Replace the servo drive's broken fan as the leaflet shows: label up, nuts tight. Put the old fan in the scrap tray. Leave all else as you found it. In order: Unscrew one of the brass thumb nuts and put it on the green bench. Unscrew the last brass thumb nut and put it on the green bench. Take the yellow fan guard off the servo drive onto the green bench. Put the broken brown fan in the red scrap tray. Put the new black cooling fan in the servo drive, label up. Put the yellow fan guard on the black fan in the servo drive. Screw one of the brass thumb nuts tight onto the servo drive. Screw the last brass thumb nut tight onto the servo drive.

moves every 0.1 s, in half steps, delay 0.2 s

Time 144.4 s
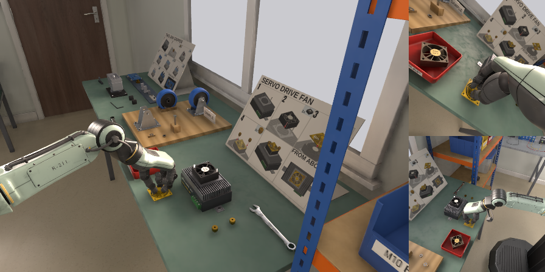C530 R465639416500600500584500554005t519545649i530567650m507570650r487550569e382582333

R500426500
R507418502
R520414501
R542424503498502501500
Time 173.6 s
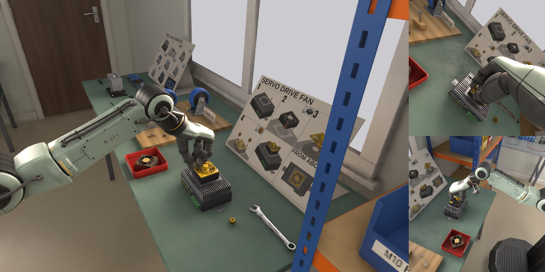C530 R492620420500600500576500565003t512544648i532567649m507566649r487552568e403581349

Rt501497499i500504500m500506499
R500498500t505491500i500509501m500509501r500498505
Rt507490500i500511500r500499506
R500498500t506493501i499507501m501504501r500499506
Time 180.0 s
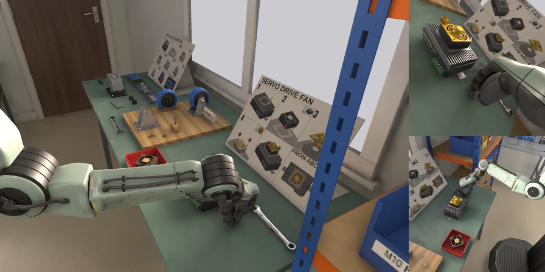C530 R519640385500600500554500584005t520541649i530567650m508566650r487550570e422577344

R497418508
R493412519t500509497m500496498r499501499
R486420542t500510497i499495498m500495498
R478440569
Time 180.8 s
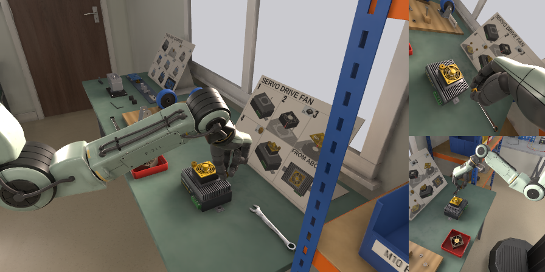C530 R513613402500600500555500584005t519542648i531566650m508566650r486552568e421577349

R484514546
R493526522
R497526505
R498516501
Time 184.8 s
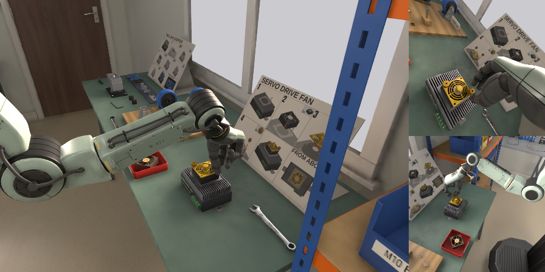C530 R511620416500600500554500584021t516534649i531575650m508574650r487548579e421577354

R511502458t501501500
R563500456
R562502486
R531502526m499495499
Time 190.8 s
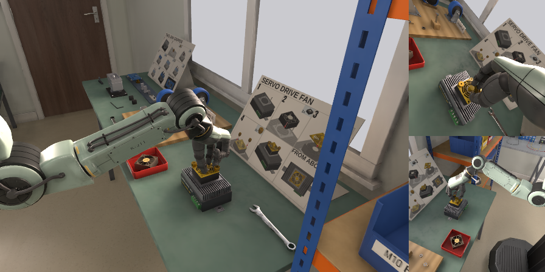C530 R504619414500600500554499584022t520538649i531575650m509582652r487548579e415579351

R487498543m500499500
R456496535
R443498507t504504500
R453500477
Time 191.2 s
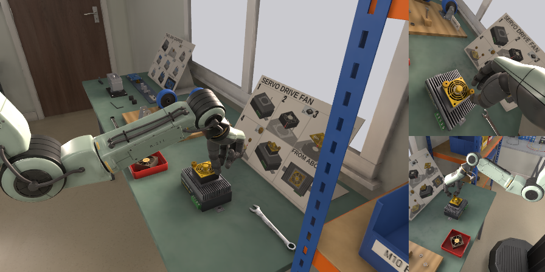C530 R510620417500600500554500584024t516532649i531575650m508575650r487548579e420577354

R510502457
R564502455
R565502486
R531500526i499497499m499495498
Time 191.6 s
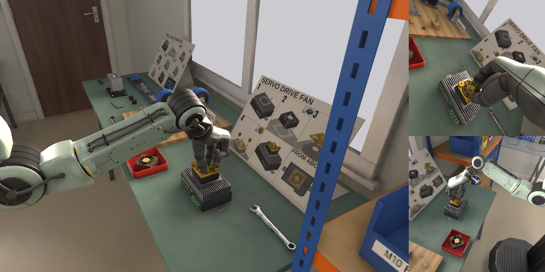C530 R506619413501600500554499584022t520537649i531576650m509583652r487548579e418578352

R487498543m500499500
R456498535
R443498507
R455500478
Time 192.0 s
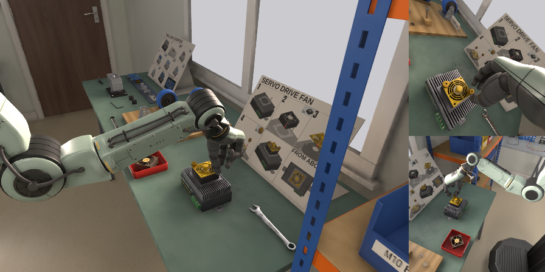C530 R511620416500600500554500584022t516534649i531575650m508575650r487548579e421576354

R511502458
R564502455
R565502486m498494498
R531500526m499495498
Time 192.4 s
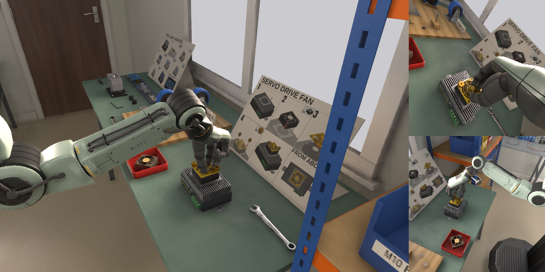C530 R506619413500600500554499584023t520537649i531575650m510583653r487548579e418578352

R489498542m500499499
R456498535
R441498509m500501500
R455500478t504505499
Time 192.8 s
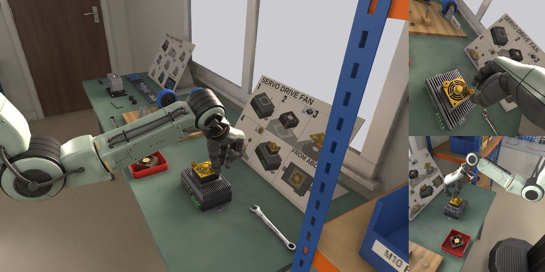C530 R510620417500600500555500584023t514533649i531575650m508574650r487548579e419577354

R512502455
R564502455t500500499
R565502486t499499500m499493498
R529500528m500495499
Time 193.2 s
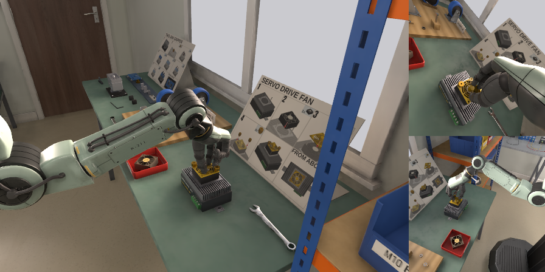C530 R504619414500600501554499584022t520538649i531575650m509582652r487548579e415579351

R487498543m500499500
R456498535
R443498507
R455500476t505506499
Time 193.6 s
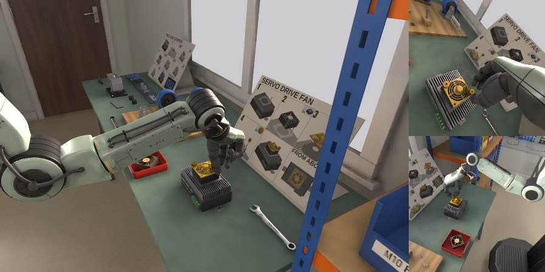C530 R511620416500600500554500584022t515534649i531575650m508575650r487548579e421576354

R512502455t501502500
R561500455
R549502484
R507502518500498500500m499495498
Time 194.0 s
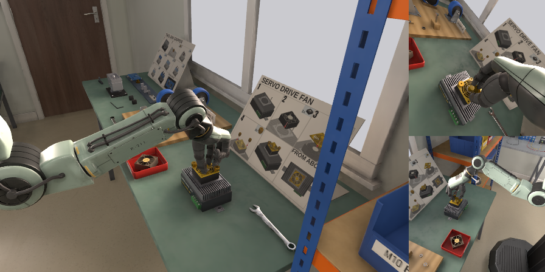C530 R506619413501600500554499584022t520537649i531575650m509583652r487548579e418578352

R490500522499472498500i499495499m500499500
R494498511499444498500
R501498502500432500500i500499500
R506500498501426502500i500501500
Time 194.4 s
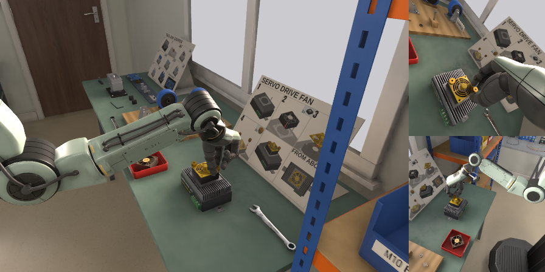C530 R509620415500600500546500589019t520537649i531575650m508575650r487548579e421577353

R506500498501434502500
R502498499501464502500
hold
hold
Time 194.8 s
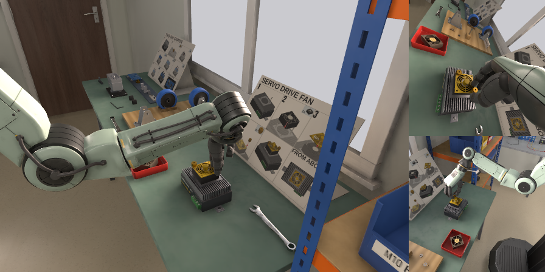C530 R510620415501600500493500600019t520537649i530575650m508575650r487548579e436570356

hold
R503500500t500503500i500498500m500497500
Rt500506500i500496500m500494500
Ri500495500
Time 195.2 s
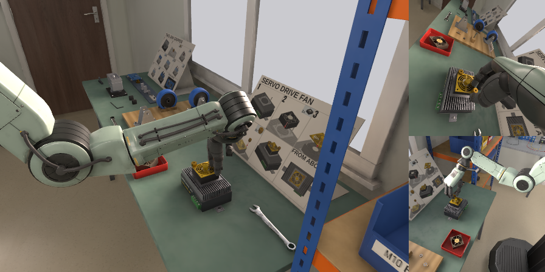C530 R509620415500600500492500600019t520537649i530575650m508575650r487548579e436570356

R500498500t500505500i500495500m500494500
Rt500500499i500495500m500494500
Ri500495500m500494499
Rt500504499i500499500m500498499
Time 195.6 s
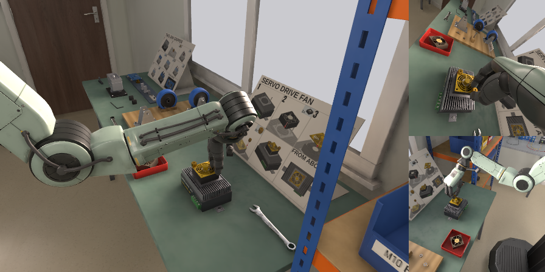C530 R509620415500600500492500600009t519541649i531571650m508569650r487548579e436570356

Rt501515496i499496498m499495497r500500498
Rt502524492i498492496m499491495r500500496
R500500500t503528490i498489496m499488494
Rt503525491i498489496m499488494r500500496
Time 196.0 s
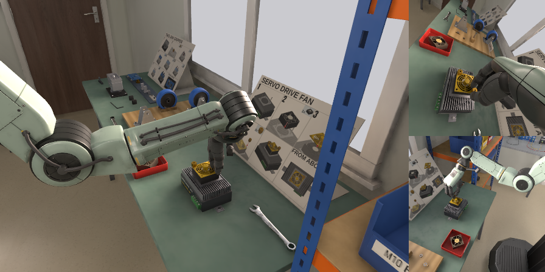C530 R509620415500600500492500600006t519542649i531568650m508567650r487548579e436570356

Rr500500497
Rr500500497
Ri497488495m500492496r500501497
Rm500497499r500501497
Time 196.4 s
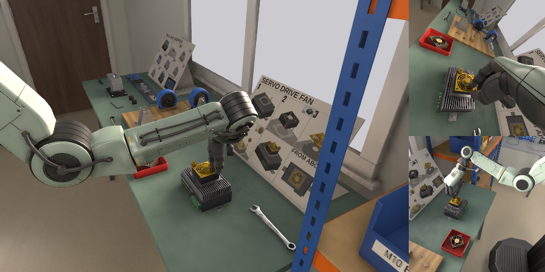C530 R510620414500600500492500600002t519545648i531568650m507564649r487548574e436570356

R500500506500510500500t503524490i497486494m501503501r500501497
R498500504500540500500
R498500504499564498500m500503502r500501498
R497500505500572500500
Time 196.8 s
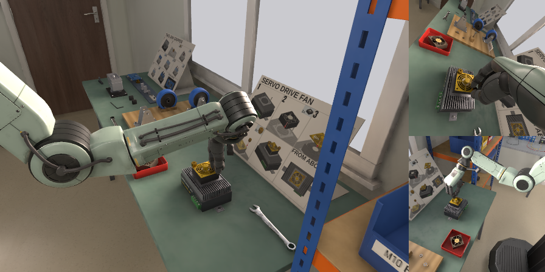C530 R510620414500600500495500600000t519546648i531569650m507557645r487549570e436570356

R498500507500572500500t504523491i497489496m500497499r500501498
R500502506502570499500
R501502507500568497500r499502499
R501500507499564498500
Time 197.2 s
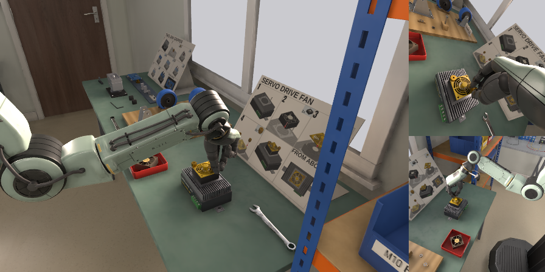C530 R509619414499600500550501586000t517546648i532568650m507559646r487550568e419577353

R501500507500562500500
R501502507502562499500
R501502507502562499500
R501500507502552499500
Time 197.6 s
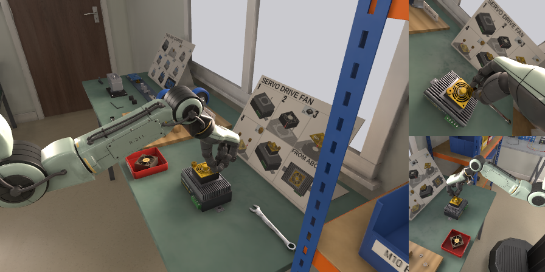C530 R509619414500600500582501558000t515546648i532568650m508558645r486552567e413579353

R504500507499528498500t510522492
hold
hold
R501502502t511523491m499496498
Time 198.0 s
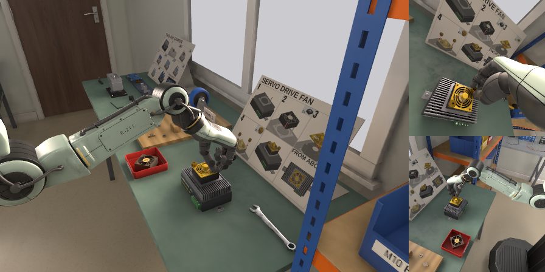C530 R509619414500600500597500525000t513547647i532568650m508558646r486552567e411579355

hold
hold
Rt512523491i497489496m500497499
R500500500
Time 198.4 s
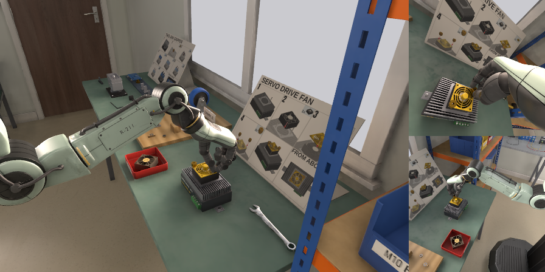C530 R509619414500600500597500526000t514547647i532568650m507558645r486552567e411579355

hold
R503502500
Rt509521492i496487495
hold
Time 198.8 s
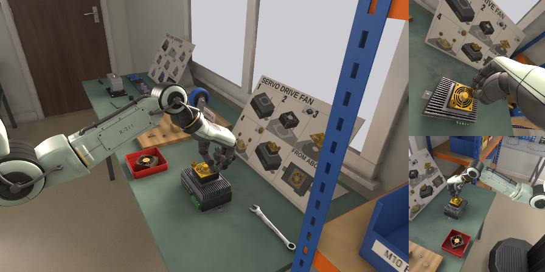C530 R508619414500600500597500526000t518547647i532569650m507558646r486552567e411579355

Rt504512496i498493497m500498499
Rt500501500i500499500m500499500
Rt499500500i501500500m500501500
Rt500500499i500501500
Rt500500499m500502500
Ri499502500m500503501
Rt500497500i500505500m500506501
Rt501493500i499507499m501515503r500498505
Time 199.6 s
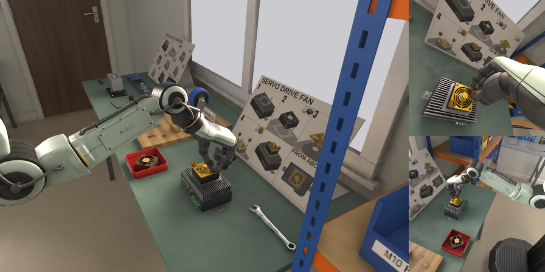C530 R509619414500600500597500525001t517544648i533571650m507558645r486552567e411579355

Rt502491500i499506499m501519504r501497508
Rt502495501i499502500m501514504r501497508
Ri499498500m501505502r500499506
Rm500499501r500499505
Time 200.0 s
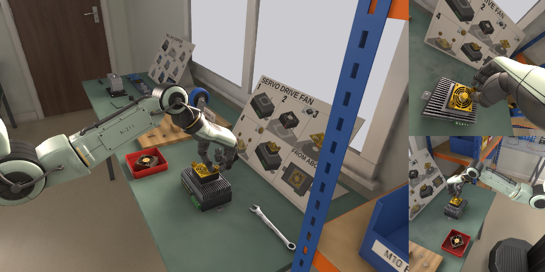C530 R509620414500600500597500525016t518538648i532577649m508571648r486550572e411579355

Rm500498500
hold
hold
hold
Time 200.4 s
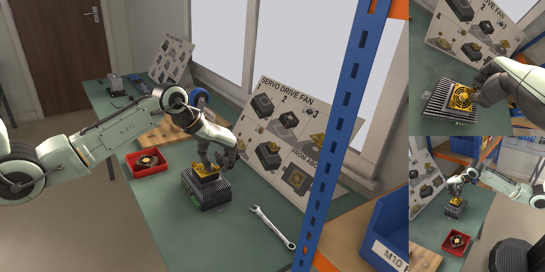C530 R509620414500600500597500525020t519537649i531575650m508575650r487548579e411579355

R501480504t500497500i500504500m500504500
R501460504t500493500i500507500m500507500
R493438498500496500500t500490500i500510500m500510500
R477428491501492502500t500489500i500511500m500511500
R449434478501486502500t500488500i500511500m500511500
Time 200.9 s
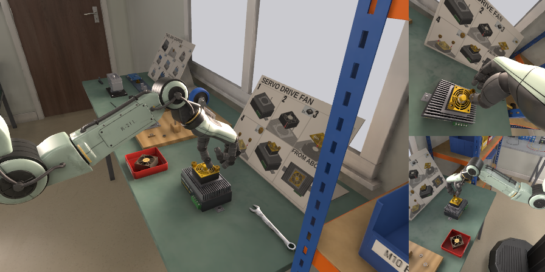C530 R509614415501600500597500526028t519532649i531580650m508580650r487548579e412579355

R423448463498478501500t500488500i500512500m500511500
R411456458498476501500t500488500i500511500m500511500
R411462458498476501500t500488500i500511500m500511500
R420468463498476501500t500489500i500511500m500511500
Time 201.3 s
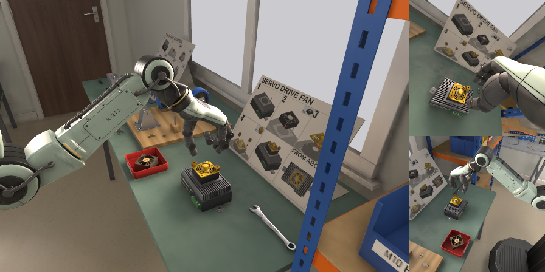C530 R498601410501600500593499536053t519520649i531592650m508592650r487548579e407581352

R434474470500480503500t500489500i500511500m500511500
R448480477500484503500t500489500i500511500m500512500
R459484480500488503500t501489500i500510500m500511500
R473490487498492501500m500507500
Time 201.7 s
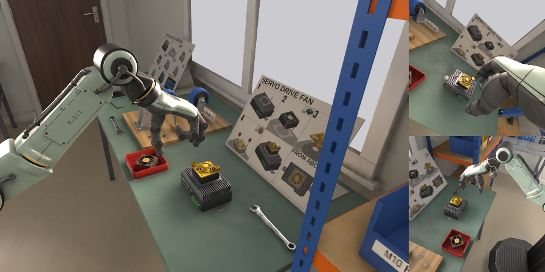C530 R481593402501600501586499551081t519506649i531606650m508606650r487548579e395583344

R485494492498496501500
hold
hold
R500500500
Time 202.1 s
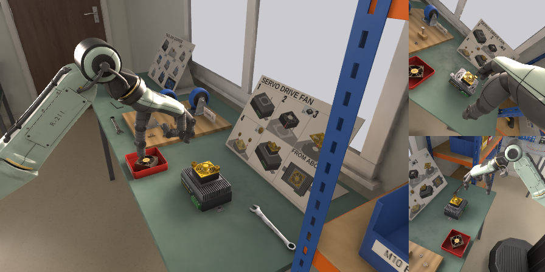C530 R474591399501600500583499556102t520495649i531616650m508617650r487548579e391583341

hold
hold
hold
hold
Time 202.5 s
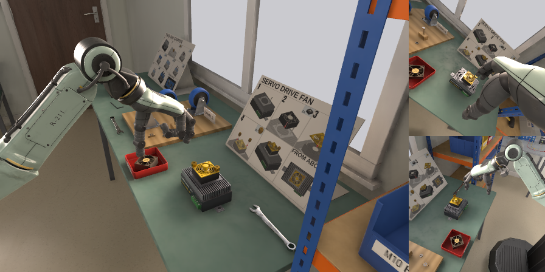C530 R474591399501600500583499556102t520495649i531616650m508617650r487548579e392583341

hold
hold
hold
hold
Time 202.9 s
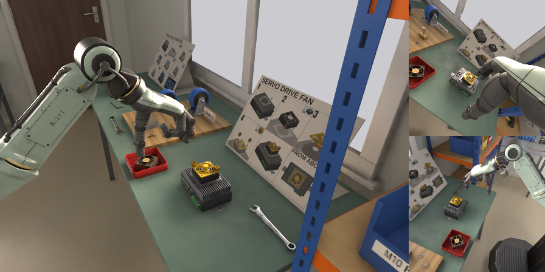C530 R474591399500600500583500556102t520495649i531616650m508617650r487548579e392583341

hold
hold
hold
hold
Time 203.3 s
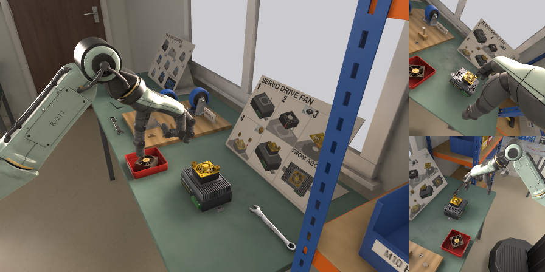C530 R474591399500600500583500556102t520495649i531616650m508617650r487548579e392583341

done
